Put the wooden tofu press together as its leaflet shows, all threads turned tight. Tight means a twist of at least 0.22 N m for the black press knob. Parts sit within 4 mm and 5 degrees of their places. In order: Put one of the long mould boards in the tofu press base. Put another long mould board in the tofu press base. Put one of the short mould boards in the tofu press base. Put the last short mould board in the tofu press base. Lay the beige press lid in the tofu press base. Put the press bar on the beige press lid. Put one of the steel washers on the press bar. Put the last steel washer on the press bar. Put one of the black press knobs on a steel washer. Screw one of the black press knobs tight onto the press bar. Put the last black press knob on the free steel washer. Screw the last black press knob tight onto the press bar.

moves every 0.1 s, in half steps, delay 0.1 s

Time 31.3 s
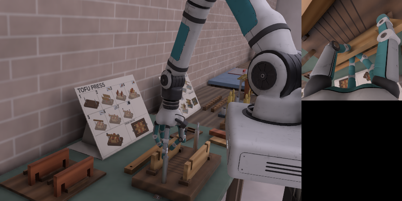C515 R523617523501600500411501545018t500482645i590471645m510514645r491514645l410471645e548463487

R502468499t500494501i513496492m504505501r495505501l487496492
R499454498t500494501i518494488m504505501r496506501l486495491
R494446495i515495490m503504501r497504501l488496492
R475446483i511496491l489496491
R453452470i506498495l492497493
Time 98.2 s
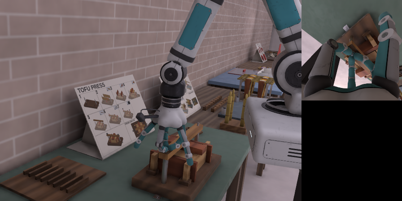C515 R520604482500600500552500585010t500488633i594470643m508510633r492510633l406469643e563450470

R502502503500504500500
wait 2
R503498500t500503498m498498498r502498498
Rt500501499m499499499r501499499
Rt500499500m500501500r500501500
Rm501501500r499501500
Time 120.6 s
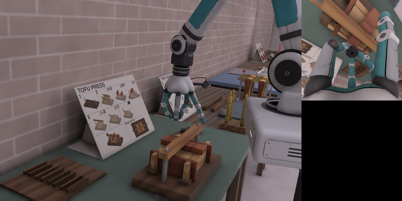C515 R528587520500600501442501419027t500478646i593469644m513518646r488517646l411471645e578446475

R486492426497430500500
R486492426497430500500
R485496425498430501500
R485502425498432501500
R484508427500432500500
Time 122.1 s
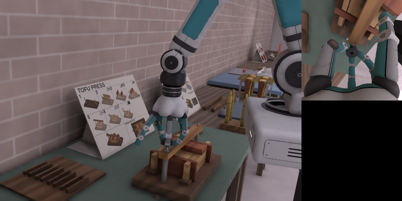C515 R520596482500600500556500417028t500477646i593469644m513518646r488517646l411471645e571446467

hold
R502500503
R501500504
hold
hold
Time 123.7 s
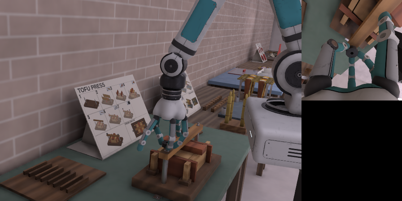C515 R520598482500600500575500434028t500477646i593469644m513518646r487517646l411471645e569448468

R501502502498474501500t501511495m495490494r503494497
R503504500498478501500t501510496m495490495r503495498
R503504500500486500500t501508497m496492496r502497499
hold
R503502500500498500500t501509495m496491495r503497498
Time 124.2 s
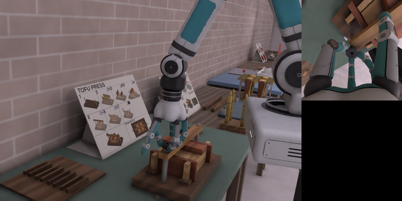C515 R520599482500600500587500450027t500478646i593469644m513518645r487517646l411471645e568448468

Rt501511495m496490495r503496498
Rt501512494m495489494r504495497
R503500500500524500500
R503500500500566500500
R503502500500596500500
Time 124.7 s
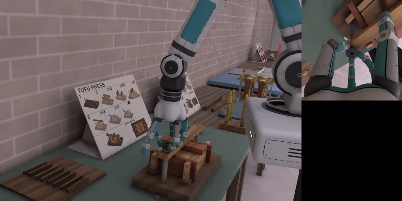C515 R520599482500600500579500439027t500478646i593469644m513518645r488517646l411471645e568448468

R503502500500604500500
R503500500500606500500
R504500502500606500500
R506502501500606500500
R504500499498604501500
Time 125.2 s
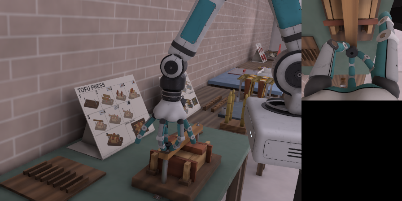C515 R520599483500600501493501400027t500478646i593469644m513518645r488517645l411471645e568448468

R504500499498604501500
R504502499500604500500
R504500499499604498500
R504500499499606498500
R504502499500606500500
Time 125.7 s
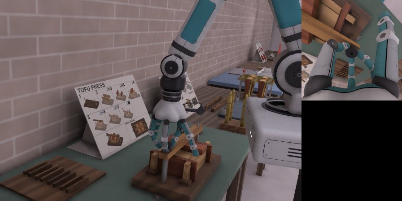C515 R520599483500600500418500442027t500478646i593469644m513518645r487517646l411471645e568448468

R504500499500604500500
R504500499498604501500
R504502499498606501500
R503500498500606500500
R503500498500604500500
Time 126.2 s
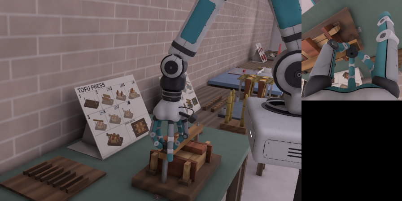C515 R520599483500600500407500537027t500478646i593469644m513518645r487517646l411471645e568448468

R502500499500604500500
R502500499500604500500
R502500499500604500500
R502500499498606501500
R502500499500606503500
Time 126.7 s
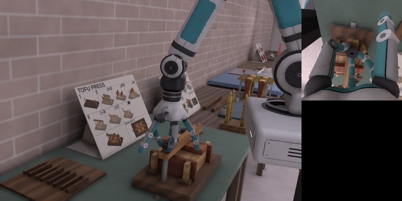C515 R520599483500600500490500599027t500478646i593469644m513519645r488518646l411471645e568448468

R502500499501604502500
R500500500500604500500
R501500502500606500500
R501500502500606500500
R501502502500604500500t500507497m496493497r502495498
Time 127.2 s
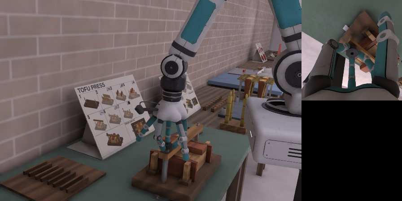C515 R520599482500600500571500570027t500478646i593469644m513518645r488517646l411471645e568448468

R501502502500604500500t500502499m499498499r500499499
R501500502500594500500t500499500m500501500r500501500
R502500503500556500500m501501500
R504502502500510500500t500499500r499501500
R503500500500454500500m501501500r499501500
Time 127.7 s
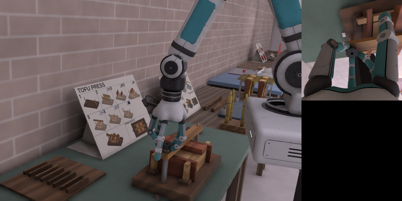C515 R520599483500600500600500495031t500476646i593469644m514519645r487519646l411471645e568448468

R503500500500414500500t500499499r499501500
R501498502500398500500t500500499
R501498502500394500500t500499500i504499498r499501500l496499498
R501498502498394501500r499501500
R503498500498396501500
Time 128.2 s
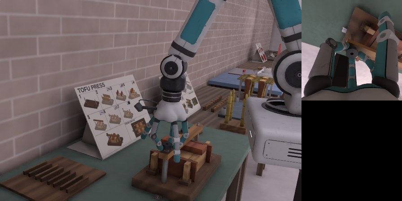C515 R520599483500600500578499563033t500475645i594469643m515520646r486520646l410471645e568448468

R503498500500396500500i502499498l496498498
R501498502500396500500t500499500i507497494r499501500l489496493
R501498502500396500500m501501501r499501501l487496492
R501498502500396500500t500499501i510497492l486496489
R503498500500394500500i510497492
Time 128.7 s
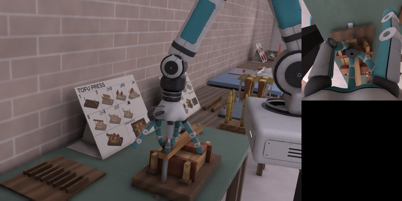C515 R520599483500600500481500598035t500474646i603466637m515521646r485521646l397466637e568448468

R503498500500394500500l493498494
R503500500500396500500t500499500i505499496l495498496
R501500502500396500500i503499498
R501498502500396500500
R501498502500396500500
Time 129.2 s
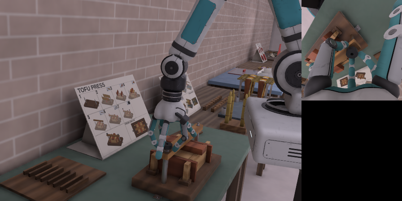C515 R520599483500600500407500537037t500473647i613463629m516521646r485522647l387463629e568448468

R503498500500396500500
R503498500500396500500i501500499
R503498500500394500500i502500498
R501498502500394500500
R501498502500396500500
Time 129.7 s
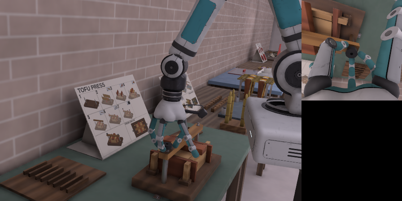C515 R520599482500600500413500451037t500473647i611464631m516521646r485522647l388463630e568448468

R501498502500396500500i503499497
R503498500500396500500
R503498500500396500500
R503500500500396500500
R501500502501396502500
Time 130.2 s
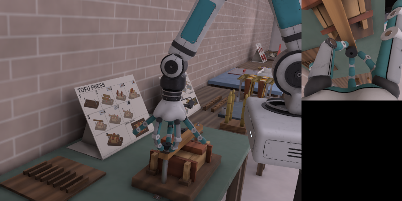C515 R520599483500600500503500400037t500473647i611464631m516521646r485522647l388463630e568448468

R501498502501394502500t500501500i501499499m499500500r501499500
R503498500500394500500t500505500m497497500r503496500l500500499
R503498500500398500500m497496500
R501498502500428500500t500505500i501500499r503496500
R503498500500470500500t500502499m500499499r501498499
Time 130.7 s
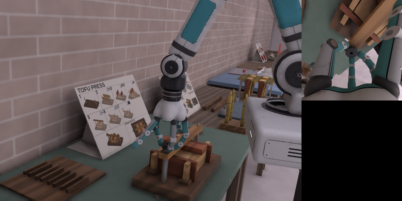C515 R520599483500600500583500445030t500476647i612463630m514519647r487519647l390464632e568448468

R503498500500494500500t500506496i498501501m497496497r503496497l499500499
Rt500511494i496502504m495492495r506492495l501501501
Rt500512493i494502505m494492495r507492494l504501503
R501498502500532500500t500512494i494502505r507492495l505502504
R503498500500574500500i494502504l504501503
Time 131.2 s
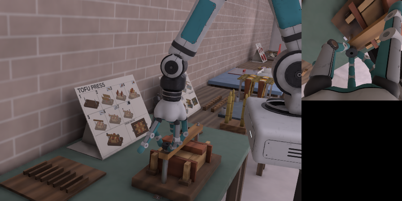C515 R520599483500600500585500448027t500478646i606466635m513517645r488517646l396466637e568448468

R503498500500598500500t500511495i495502504m494493496l502501501
R504498502500604500500i496501503
R504498502500606500500i495501503
R503498500501606502500i498500501l498499498
R503498500501604502500
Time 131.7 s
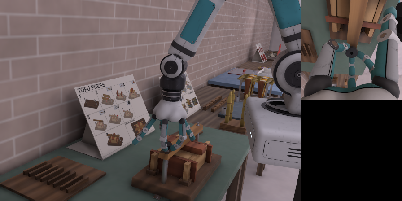C515 R520599483500600500509500400027t500479646i598468641m513517645r488517646l404469642e568448468

R504498502498604501500i498501501
R504498502498606501500
R503498500500606500500
R503498500500604500500i497501502m493493496r507491495
R503498500500604500500
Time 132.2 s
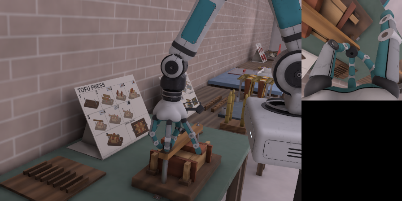C515 R520599483500600500428500430027t500479646i596469642m513518646r488517646l405469643e568448468

R503498500500604500500
R503498500500604500500
R503498500498606501500
R503498500498606501500
R503498500500604500500
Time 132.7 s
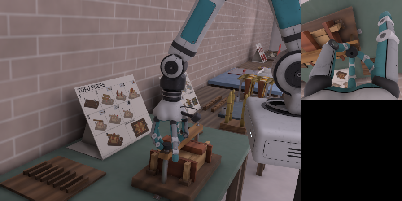C515 R520599483500600500405500531027t500479646i594469644m513518646r488518646l405469643e568448468

R503498500500604500500
R503498500500606500500
R503498500500606500500
R503498500498604501500
R503498500498604501500
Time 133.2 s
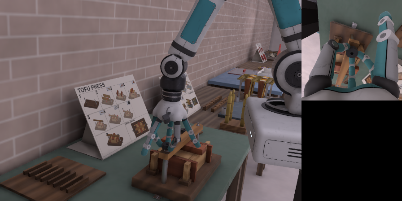C515 R520599483500600500474500597027t500479646i594469644m513518646r488518646l405469643e568448468

R503498500500606500500
R503498500500606500500
R503498500500604500500
R503498500500604500500
R503498500500604500500
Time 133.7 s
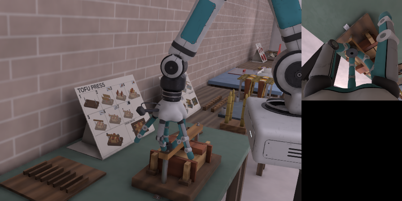C515 R520599483500600500567500575027t500479646i594469644m513518646r488517646l405469643e568448468

R503498500500604500500t500506497m495496497r504495497l497499498
R503498500500606500500t500501500m499500500r500499500l499500500
R503498500501590502500t500499500m500501500r500501500
R503498500501548502500m500501500r499501500
R503498500500496500500t500499500m500501500
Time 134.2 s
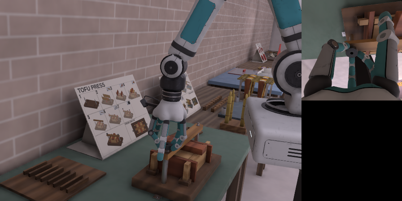C515 R520599483500600500600500495029t500477647i594469644m514518646r488518647l405469643e568448468

R501498502500444500500m501501500r499501500l501500500
R502500503500410500500t500498499i503499498m502503500r498503500l497499498
R504500502500396500500m501502500r498503500l498499499
R503498500500394500500t500498499i503499498l499500500
R501498502500396500500l499500500
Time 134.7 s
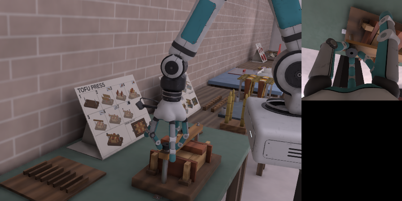C515 R520599483500600501587500549035t500474646i596469642m515521646r486521646l403468642e568448468

R501498502500396500500t500500501i508497495l493498495
R501498502500396500500t500500501i511496492l490496492
R503498500499396498500m501501500r499500500l492497494
R503500500499394498500t500499500l490497491
R501500502500394500500i504499497
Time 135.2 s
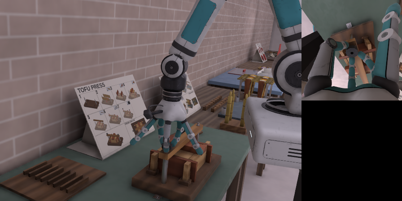C515 R520599483500600500507500600036t500474646i605465636m515521646r485522646l397466638e568448468

R501498502500396500500l493498494
R503498500500396500500i504499497l494498495
R503498500500396500500i505499496l494498495
R501500502500396500500i504499496
R501500502500396500500
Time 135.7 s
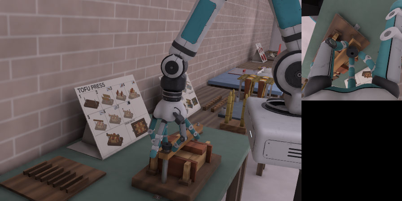C515 R520599483500600500420500560038t500473646i609464632m516522646r484522646l389464631e568448468

R501498502500396500500i502499498
R503498500500394500500
R503498500500394500500
R503498500500396500500
R501498502500396500500
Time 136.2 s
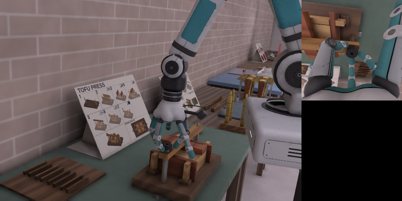C515 R520599483500600500406500465038t500473646i613463629m516522646r484522646l387464629e568448468

R501500502500396500500
R501500502500396500500
R503498500500396500500
R503498500500396500500
R503498500500394500500
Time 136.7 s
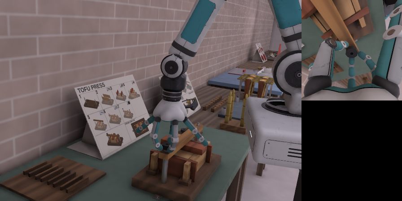C515 R520599483500600500487500401038t500473646i613463629m516522646r484522646l387464629e568448468

R501500502500394500500
R501500502500396500500t500501500m499499500r501499500
R503498500501396502500t500504500m498497500r503496500
R503498500501400502500
R503498500500436500500t500504500m498497500r503496500
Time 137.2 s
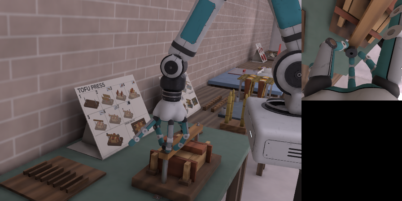C515 R520599483500600500569500428036t500474646i613463629m515521646r485521647l387464629e568448468

R501498502500476500500t500502500m497496500r501500500
Rt500504498i499500501m498498499r503497498l501500501
R503500500t500508496i496501503m497496497r505494496l504501504
R503500500500506500500t500509495i494502506m497495496r506493495l506502505
R503498500500540500500t500508496i494502505m497496497l507502506
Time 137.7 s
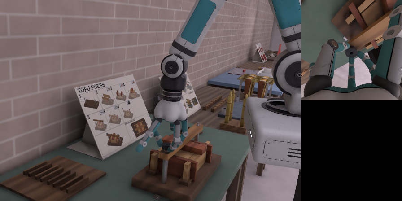C515 R520599483500600500587500450028t500477646i610464631m513517645r486518646l389464631e568448468

R503498500500580500500i494502505r506493496l506502505
R503498500500600500500t500508496i494502505m495496498r505492496l506502505
R503498500498606501500t500510495i494502505m494495497r506491495l506502505
R503498500498606501500t500511495i494502504m494494497r506490495l506502504
R503498500500604500500l503501502
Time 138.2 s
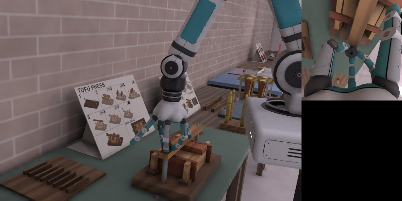C515 R520599483500600500525500403027t500478646i602467638m513517645r487519646l398467638e568448468

R503498500500604500500r506489495
R503498500500606500500i496502502m494494496
R503498500500606500500t500511494i495502503
R503498500500604500500i494502503r507489494
R504498502500604500500i495502503m494495496
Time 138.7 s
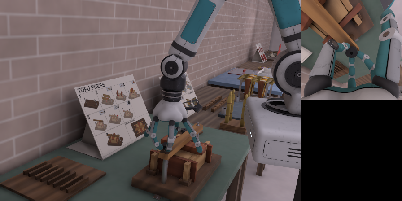C515 R520599483500600500433500426027t500478646i595469642m513517645r487518646l403469642e568448468

R504498502498604501500
R503498500498606501500t500511495i496501502
R503498500500606500500
R503498500500604500500
R503498500500604500500
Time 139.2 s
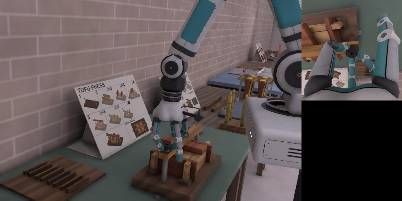C515 R520599483500600500400500506027t500479646i590471645m513517645r487519646l403469642e568448468

R503498500500606500500
R503498500500606500500
R503498500498604501500
R503498500498604501500m492495496
R503498500500604500500
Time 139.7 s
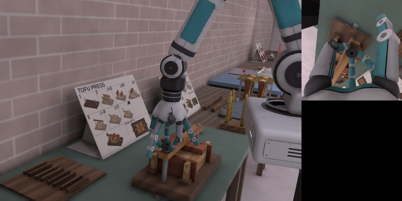C515 R520599483500600500450500587027t500479646i589471645m513517645r487519646l403469642e568448468

R503498500500604500500
R503498500500606500500
R503498500500606500500
R503498500501604502500
R503498500501604502500
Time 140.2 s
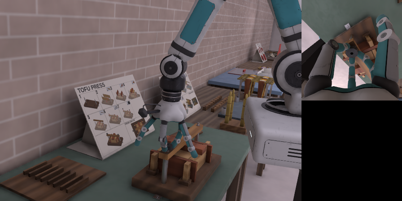C515 R520599483501600500546500589027t500479646i589471645m513517645r487519646l403469642e567448468

R503498500500606500500t500510495
R503498500500606500500t500505498m496498499r503494498l499500499
R503498500500604500500t500500499m500501500r500500501l499500500
R503498500500580500500t500499500r500501500
R503500500500540500500m500501500r499501500l498499499
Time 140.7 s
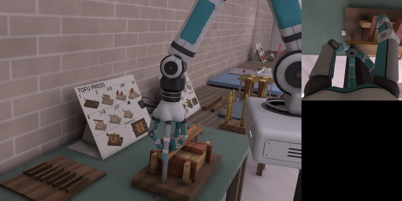C515 R520599483501600500600499503029t500477646i589471645m513518646r487519647l404469643e568448468

R503500500501486502500t500499500m501501500r499501499
R503498500501434502500t500498500i503499499m501502500r498502500l498499499
R503498500500404500500t500498500m502502500
R503498500499396498500t500498500m501501500
R501498502500396500500r499501500
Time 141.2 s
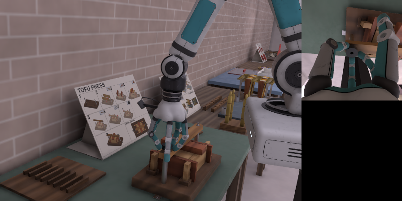C515 R520599482500600501590500544034t500475646i592470644m515520646r486521647l402468641e568448468

R501500502500396500500i504499498l497499498
R503500500500394500500i510497494m500501500l492497494
R501498502500394500500i511496493
R501498502500396500500i510497493
R501498502499396498500i507498494m501501500l495499496
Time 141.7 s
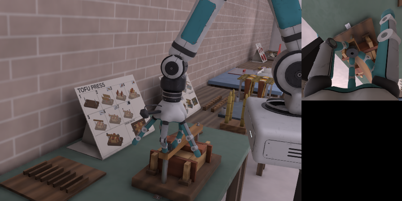C515 R520599483500600501512499599036t500474646i601467639m515521646r485522647l395466636e568448468

R503498500499396498500i506498495r499500500l495499496
R503498500500396500500i508497493
R503500500500396500500m500500501l496499496
R501500502500396500500l497499497
R501498502500394500500t500499500l497499497
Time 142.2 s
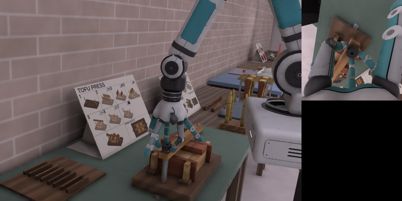C515 R520599482500600501431500572037t500474646i611464631m516522646r484522647l390465632e568448468

R501498502500394500500i501500499
R503498500500396500500
R503500500500396500500l496499496
R503500500500396500500
R501498502500396500500
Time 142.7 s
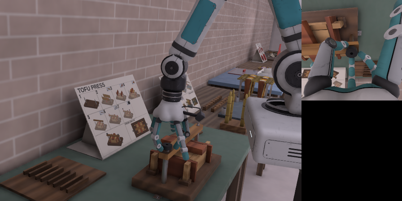C515 R520599482500600500402500481038t500473646i612463629m516522647r484522647l389464631e568448468

R501498502500396500500
R501498502500396500500
R503500500500396500500
R503498500500394500500
R503498500502394499500
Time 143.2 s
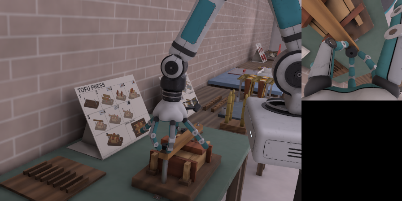C515 R520600482500600500471500404038t500473646i612463629m516522647r484522647l389464631e568448468

R501498502500396500500
R501500502500396500500
R501500502500396500500t500502501m498497500r502498500l498499498
R503498500500396500500t500504501m497495500r503495500
R503498500500406500500t500505500m497495500
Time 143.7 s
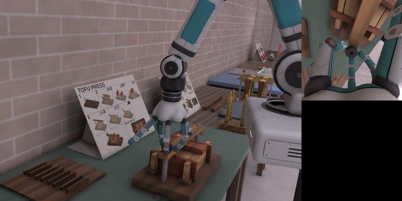C515 R520600483500600500557500418037t500473646i613463629m515521647r484522647l389464631e567448468

R503498500500444500500t500502499m499498499r501498499
Rt500506497i499500501m497496497r503496497l499500499
R501500502498498501500t500511494i494502505m495493495r506493495l502501502
Rt500514493m493490494r508491494l506502505
Ri494502505m494491495r507491495l507502506
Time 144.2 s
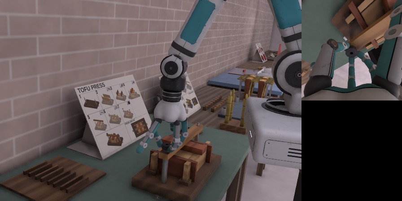C515 R520600483500600500587500450028t500477646i610464632m512517646r487518646l390465632e567448468

R503498500501510502500i494502505l507502506
R503496500500548500500i494502505l506502505
R503496500500586500500i494502504
R503498500500602500500i494502504
R503498500500604500500i494502504m493492495r505490495l502500501
